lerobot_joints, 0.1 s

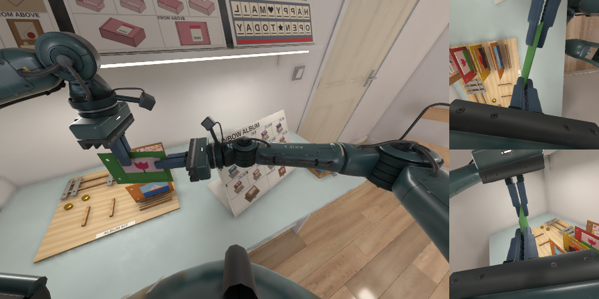R joints 81 20 -94 102 -12 16 -88, 371 181 299, -15 98 -9, 99 15 -1, 4. L joints 111 63 -89 120 -70 103 -23, 360 256 315, -2 1 -100, -99 -13 2, 4. Torso joints 438. Base. Head 4 39. Camera 115 6 558, 78 5 -63, 7 -100 0
{"right_j1.pos": 81.4, "right_j2.pos": 20.3, "right_j3.pos": -93.7, "right_j4.pos": 102.2, "right_j5.pos": -12.1, "right_j6.pos": 16.2, "right_j7.pos": -88.3, "right_grip.pos": 3, "left_j1.pos": 111.5, "left_j2.pos": 62.7, "left_j3.pos": -89.0, "left_j4.pos": 119.7, "left_j5.pos": -70.3, "left_j6.pos": 103.2, "left_j7.pos": -23.0, "left_grip.pos": 3, "t1.pos": 438.5, "forward.pos": 0.0, "left.pos": 0.0, "turn_left.pos": 0.0, "pan.pos": 3.9, "tilt.pos": 39.0}

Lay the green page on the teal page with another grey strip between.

{"right_j1.pos": 81.4, "right_j2.pos": 20.3, "right_j3.pos": -93.7, "right_j4.pos": 102.1, "right_j5.pos": -12.1, "right_j6.pos": 16.2, "right_j7.pos": -88.2, "right_grip.pos": 0, "left_j1.pos": 111.5, "left_j2.pos": 62.7, "left_j3.pos": -89.0, "left_j4.pos": 119.7, "left_j5.pos": -70.4, "left_j6.pos": 103.2, "left_j7.pos": -23.0, "left_grip.pos": 20, "t1.pos": 438.5, "forward.pos": 0.1, "left.pos": -0.2, "turn_left.pos": 0.0, "pan.pos": 3.9, "tilt.pos": 38.9}
